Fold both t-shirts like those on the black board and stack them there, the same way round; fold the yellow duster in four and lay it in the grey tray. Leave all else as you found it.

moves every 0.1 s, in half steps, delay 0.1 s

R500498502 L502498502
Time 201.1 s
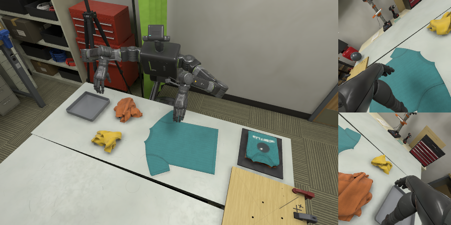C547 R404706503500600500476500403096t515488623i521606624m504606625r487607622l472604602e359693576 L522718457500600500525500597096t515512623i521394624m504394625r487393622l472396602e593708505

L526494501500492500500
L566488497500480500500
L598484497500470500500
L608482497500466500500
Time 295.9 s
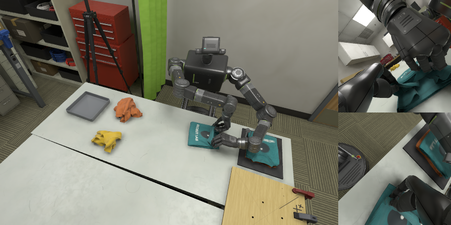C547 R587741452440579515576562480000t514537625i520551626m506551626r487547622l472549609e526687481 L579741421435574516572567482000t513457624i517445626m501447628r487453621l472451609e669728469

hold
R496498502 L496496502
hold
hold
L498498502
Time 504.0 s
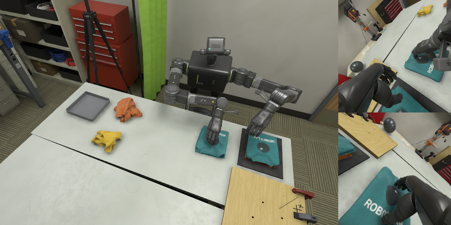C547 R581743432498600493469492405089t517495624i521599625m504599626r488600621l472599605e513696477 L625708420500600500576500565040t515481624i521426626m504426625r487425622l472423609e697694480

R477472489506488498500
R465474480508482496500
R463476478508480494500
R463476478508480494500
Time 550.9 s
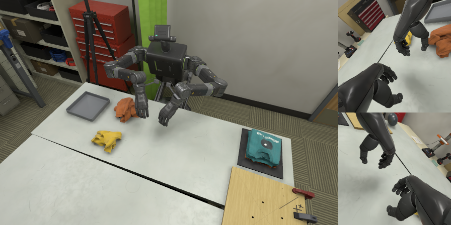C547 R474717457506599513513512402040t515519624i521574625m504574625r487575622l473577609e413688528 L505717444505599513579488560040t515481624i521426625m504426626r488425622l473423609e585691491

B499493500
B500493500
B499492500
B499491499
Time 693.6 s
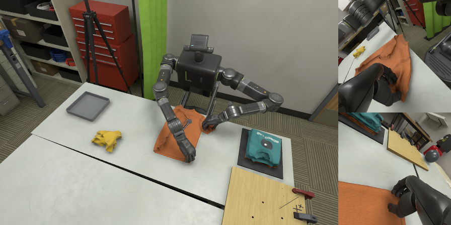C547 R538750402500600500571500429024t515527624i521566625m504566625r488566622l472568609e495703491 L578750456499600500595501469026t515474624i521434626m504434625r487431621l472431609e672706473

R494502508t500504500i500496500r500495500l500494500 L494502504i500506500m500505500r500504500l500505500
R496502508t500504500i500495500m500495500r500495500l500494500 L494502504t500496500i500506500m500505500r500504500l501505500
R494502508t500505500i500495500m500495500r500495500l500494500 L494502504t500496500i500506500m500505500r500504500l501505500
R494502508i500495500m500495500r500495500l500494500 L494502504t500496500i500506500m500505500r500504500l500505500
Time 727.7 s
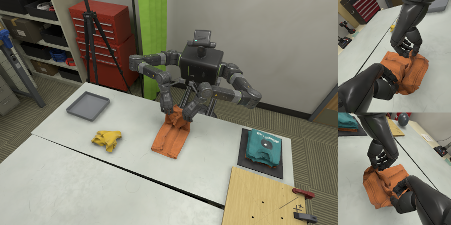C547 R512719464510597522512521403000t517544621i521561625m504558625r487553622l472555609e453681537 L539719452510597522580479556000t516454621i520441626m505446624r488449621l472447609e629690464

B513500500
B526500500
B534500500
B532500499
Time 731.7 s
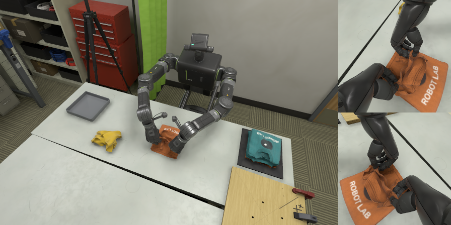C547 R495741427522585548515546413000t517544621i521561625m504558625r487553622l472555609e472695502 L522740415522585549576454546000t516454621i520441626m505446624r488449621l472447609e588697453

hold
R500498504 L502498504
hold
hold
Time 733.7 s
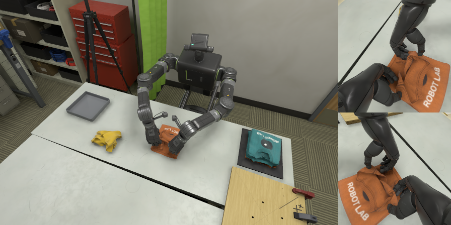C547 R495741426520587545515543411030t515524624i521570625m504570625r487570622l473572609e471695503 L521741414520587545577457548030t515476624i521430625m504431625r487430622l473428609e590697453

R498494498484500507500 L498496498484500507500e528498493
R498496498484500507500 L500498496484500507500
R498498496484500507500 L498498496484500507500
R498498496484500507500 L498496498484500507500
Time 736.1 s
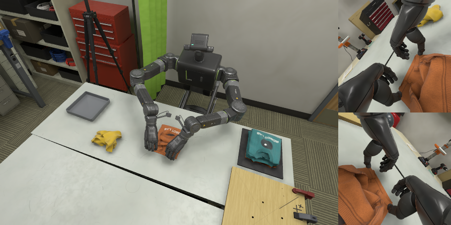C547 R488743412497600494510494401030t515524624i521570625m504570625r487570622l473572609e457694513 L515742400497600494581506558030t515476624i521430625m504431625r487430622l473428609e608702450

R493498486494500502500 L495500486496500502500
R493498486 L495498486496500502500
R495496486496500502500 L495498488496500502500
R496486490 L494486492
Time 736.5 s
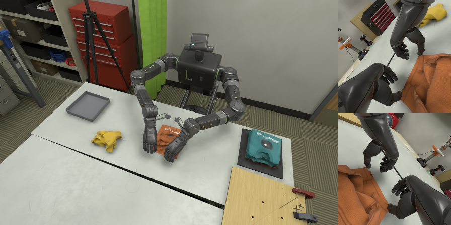C547 R487743409496600491510492401030t515524624i521570625m504570625r487570622l473572609e458695512 L514743397496600492581508558030t515476624i521430625m504431625r487430622l473428609e606701450

R498474496500500500500 L496474496500500500500
R498466500502500498500 L498464498502500498500
R500464500504500498500 L500464500504500498500
R500466500e514482491 L500466500
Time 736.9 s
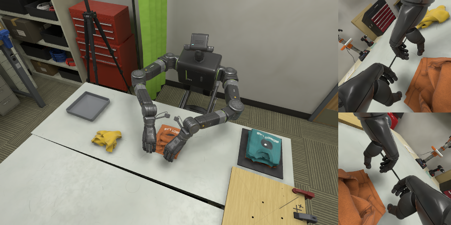C547 R486738408497600492511492401030t515524624i521570625m504570625r487570622l473572609e459694511 L513738396496600492581508558030t515476624i521430625m504431625r487430622l473428609e604700450

R500466502504500498500e512480493 L502466502504500498500
R499466520506500498500 L515464513504500498500
R498464540508500496500 L529464525508500496500
R497462552508500496500 L540464532508500496500
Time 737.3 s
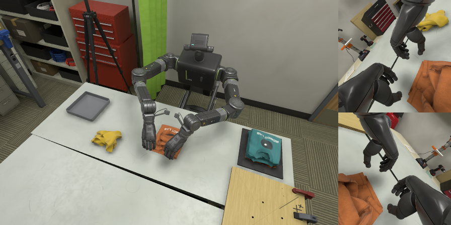C547 R486732409498600495510496401030t515524624i521570625m504570625r487570622l473572609e460690510 L515732397498600495581505558030t515476624i521430625m504431625r487430622l473428609e603697450

R497462554508500496500 L540462534510500496500
R497464552510500496500 L540462536510500496500
R498466548510500496500 L536466534510500494500
R498476534 L525476521
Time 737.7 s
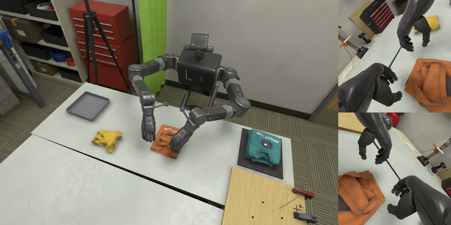C547 R486725419500600501510501401030t515524624i521570625m504570625r487570622l473572609e455686516 L522725403500600501581499558030t515476624i521430625m504431625r487430622l473428609e611694450

R499490516502500498500
R500498504
L500500502
hold
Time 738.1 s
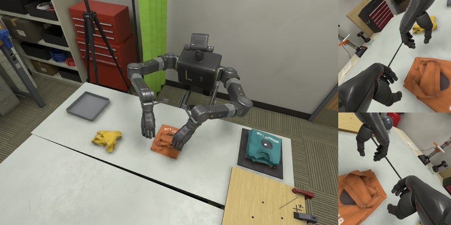C547 R486724422502600503510503401030t515524624i521570625m504570625r487570622l473572609e453685518 L525724405502600503581497558030t515476624i521430625m504431625r487430622l473428609e613692450

hold
hold
R490498507t500497500i500503500m500503500r500503500l500504500 L493500518496498504500t500503500i500497500m500497500r500497500l500497500e506496500
R479498515t500491500i500509500m500509500r500509500l500509500 L486502533490494506500t500509500i500492500m500491500r500491500l500492500
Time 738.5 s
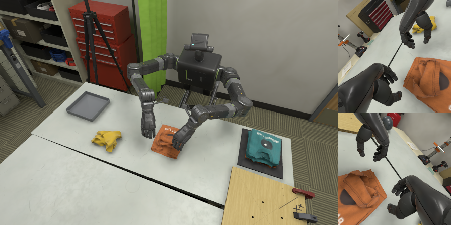C547 R486723422501600503510503401031t515524624i521570625m504570625r487570622l473572609e453685518 L525724405501600503581497558031t515476624i521430625m504431625r487430622l473428609e613692450

R471498521t500487500i500513500m500513500r500511500l500513500 L482502543488494505500t500513500i500487500m500487500r500488500l500486500
R471496523t500489500r500511500l500509500 L482502545488494505500t500511500r500489500l500489500
R471498521l500505500 L482502541488494507500r500494500
R473498519l500502500 L482504543488494507500
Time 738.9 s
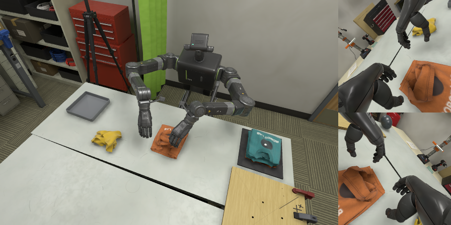C547 R480723426501600503510503401056t515512624i521582625m504582625r487582622l472584609e449685521 L521724413497600495579505562056t515488625i521418625m504418625r487417622l472414609e616692450

R473498519e485498517 L482504543486494505500
R473498519 L482504543488494505500
R471498521 L482502543488494505500
R475498519 L484504541488494507500
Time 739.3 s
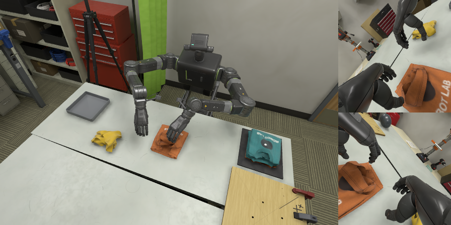C547 R475724429501600503510503401058t515510624i521583625m504583625r487584622l472586609e446685525 L517725420493599486576514564058t515490625i521417625m504417625r487416622l472414609e617692450

R479496517 L484510537488494505500
R487498513 L484518531490494506500
R491498514 L483520529492496506500e484508499
R493498514 L485520527492496506500
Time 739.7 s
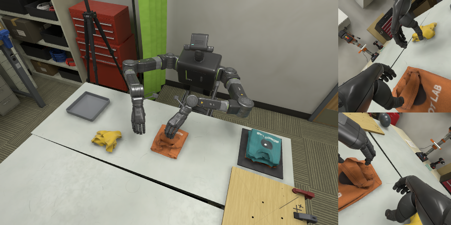C547 R471724432502600503510503401058t515510624i521583625m504583625r487584622l472586609e443686529 L514728427490597478572522566058t515490625i521417625m504417625r487416622l472414609e616694450

R493496514 L485520529492496506500
R493496512 L487522529492494506500
R491498512 L485522529492494506500
R493498512 L485520527490496504500
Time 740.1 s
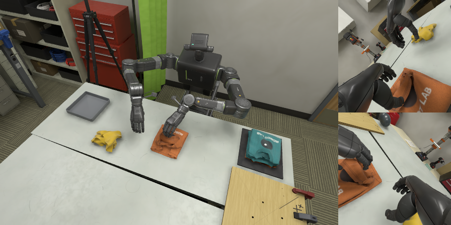C547 R469723434502600503510503401058t515510624i521583625m504583625r487584622l472586609e442686531 L510733432487595472569529567058t515490625i521417625m504417625r487416622l472414609e613696450

R496498510 L491518518494498504500
L498518508
L502516500
L502518500
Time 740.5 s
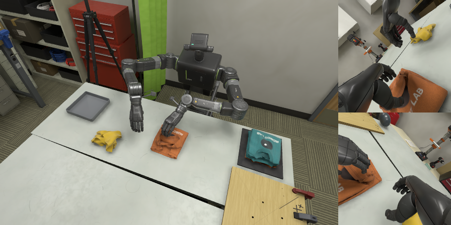C547 R468724436502600503510503401058t515510624i521583625m504583625r487584622l472586609e441686533 L509736435486594469567533566058t515490625i521417625m504417625r487416622l472414609e611700450

L502516502
L502514500
L500508494
L497502488
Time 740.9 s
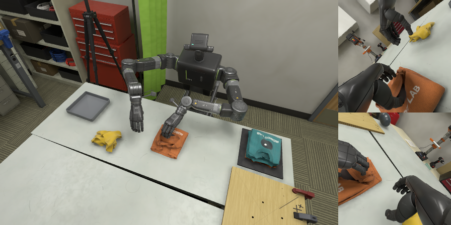C547 R468724436502600503510503401058t515510624i521583625m504583625r487584622l472586609e441687533 L509740435485594469567532566058t515490625i521417625m504417625r487416622l472414609e611702450

L495498484
L495496486
L495496484
L495496486e492492500
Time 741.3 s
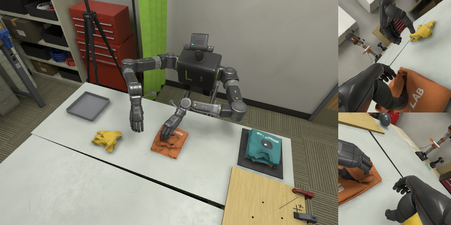C547 R468724436502600503510503401058t515510624i521583625m504583625r487584622l472586609e441686533 L507740431486594469567532566058t515490625i521417625m504417625r487416622l472414609e610702450

L495498484
L495496484
L497496484
L497496484
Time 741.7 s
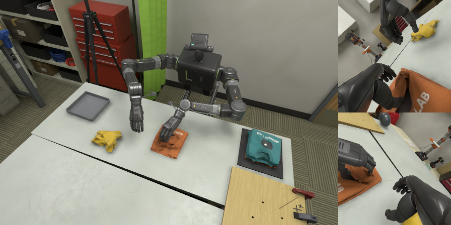C547 R468724436502600503510503401058t515510624i521583625m504583625r487584622l472586609e441687532 L506740428486594469567532567058t515490625i521417625m504417625r487416622l472414609e609701450

L495496486
L495498486
L495498486
L495498484
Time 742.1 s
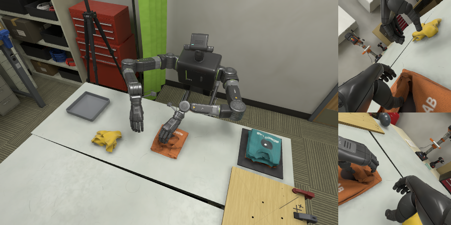C547 R468724436502600503510503401058t515510624i521583625m504583625r487584622l472586609e441687533 L505740425486594469567532566058t515490625i521417625m504417625r487416622l472414609e608701450

L495496484
L497496482
L497496482
L495496484
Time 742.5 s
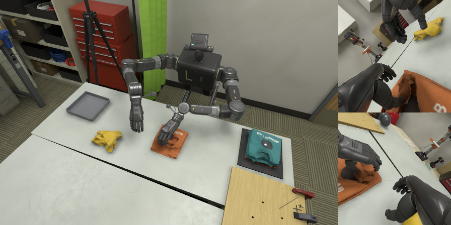C547 R468724436502600503510503401058t515510624i521583625m504583625r487584622l472586609e441687533 L503740421486594469567532567058t515490625i521417625m504417625r487416622l472414609e607702450

L495496484
L495498484
L495498484
L495498484
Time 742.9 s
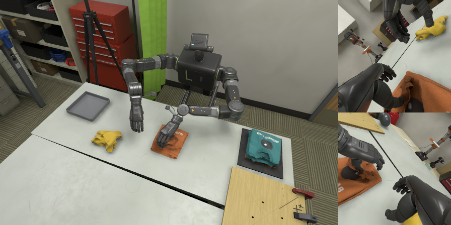C547 R468724436502600503510503401058t515510624i521583625m504583625r487584622l472586609e441687533 L502740418486594469567532566058t515490625i521417625m504417625r487416622l472414609e606702450

L497496484
L497496484
L495496484e488494501
L495496482
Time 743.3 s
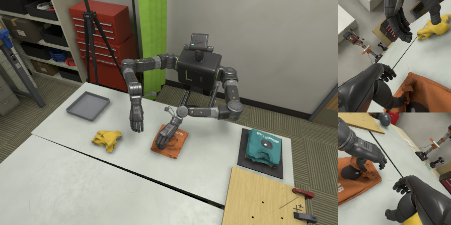C547 R468724436502600503510503401058t515510624i521583625m504583625r487584622l472586609e441687533 L501740414486594469567532566058t515490625i521417625m504417625r487416622l472414609e604702450

L495498484
L497500486
L495500486
L497500484
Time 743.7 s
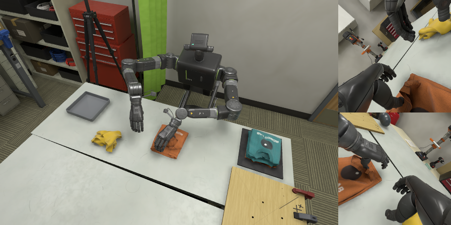C547 R468724436502600503510503401058t515510624i521583625m504583625r487584622l472586609e441686533 L499740411486594469567532566058t515490625i521417625m504417625r487416622l472414609e603701450

L495500484
L497500484
L495498484
L495500486
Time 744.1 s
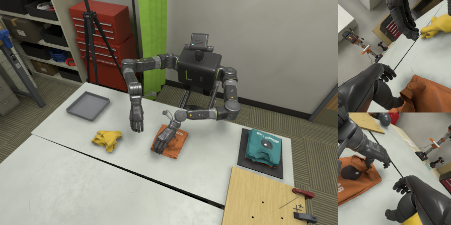C547 R468724436502600503510503401058t515510624i521583625m504583625r487584622l472586609e441686533 L498740407486594469567532567058t515490625i521417625m504417625r487416622l472414609e601702451

L495500486
L497500486
L497500484
L497498486500500500500
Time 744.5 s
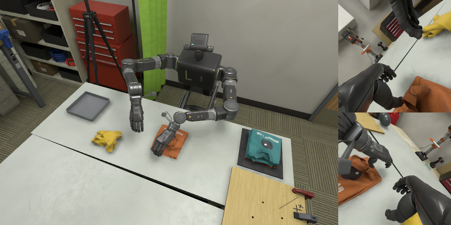C547 R468724436502600503510503401058t515510624i521583625m504583625r487584622l472586609e441686533 L497741404486594469567532567058t515490625i521417625m504417625r487416622l472414609e599702451

L501488488502500498500
L504474492506502496500
L506466494508502494500
L508466494508504494500e492472502
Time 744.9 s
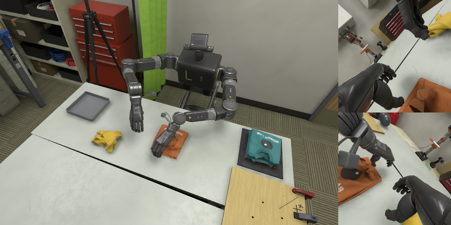C547 R468724436502600503510503401058t515510624i521583625m504583625r487584622l472586609e441686533 L496738402487595472568529567058t515490625i521417625m504417625r487416622l472414609e597701451

L508468494508504494500
L510468494510504496500
L524472503512506495500
L544474506512506495500
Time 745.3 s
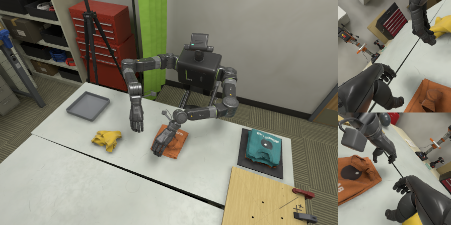C547 R468724436502600503510503401058t515510624i521583625m504583625r487584622l472586609e441686533 L498733401490597478571522567058t515490625i521417625m504417625r487416622l472414609e596696451

L556476509514508493500
L558480509514508493500
L554480509514508493500
L554480509514508493500
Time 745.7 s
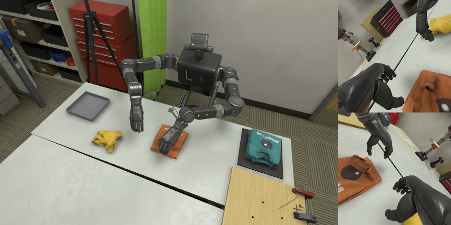C547 R468724436502600503510503401058t515510624i521583625m504583625r487584622l472586609e441686533 L508729403494599487576513564058t515490625i521417625m504417625r487416622l472414609e603694450

L554478509516508493500
L556478511516508493500
L556480509514508493500e528488499
L552482509514508493500e524488501
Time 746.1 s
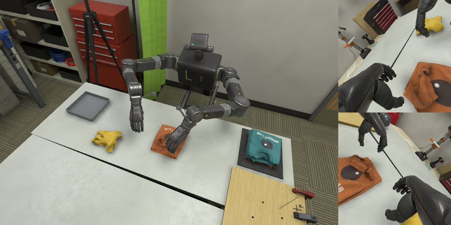C547 R468724436502600503510503401058t515510624i521583625m504583625r487584622l472586609e441686533 L519725404498600498579503561058t515490625i521417625m504417625r487416622l472414609e610692450

L536486506
hold
hold
hold
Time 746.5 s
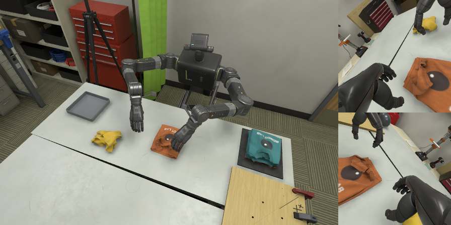C547 R468723436502600503510503401058t515510624i521583625m504583625r487584622l472586609e441687533 L524723405501600503581498559058t515490625i521417625m504417625r487416622l472414609e614690450

hold
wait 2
R504496500 L502498500
hold
hold
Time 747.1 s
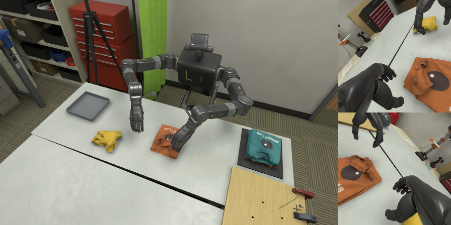C547 R468724436502600503510503401058t515510624i521583625m504583625r487584622l472586609e441687532 L524723405501600503581497559058t515490625i521417625m504417625r487416622l472414609e614690450

hold
R516498497496498502500t500504500i500497500m500497500r500497500l500496500 L501502514492502504500t500496500i500503500m500502500r500503500l500503500
R532502492494498504500t500510500i500492500m500492500r500492500l500491500 L501504528482504507500t500490500i500509500m500508500r500508500l500509500
R547504490492496504500t500504500i500498500m500499500r500494500l500494500 L502508536476504509500t500488500i500512500m500512500r500512500l500512500
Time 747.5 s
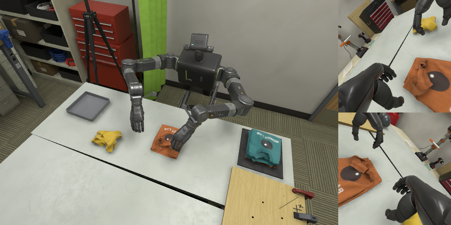C547 R470724435501600501511501401054t515512624i521581625m504582625r487583622l472583609e441686532 L524724406500600500581500558055t515488625i521418625m504418625r487418622l472416609e614690450

R547502490490496506500t501513498i500494499m500497499r500494500l500495500 L502504536476504509500t500497499i500501500m499500500r500505500l500505500
R545502490490496506500t500502500i500496500m500496500l500496500e511496487 L500506536478502509500t501488498i500505500m500502500r500505500l500504500
R541504488492496504500t500503500m500495500r500496500 L500506536478504509500t500498500m500504500l500503500
R543504488490496504500i500497500m500496500 L500508536478504509500t500498500m500505500l500503500
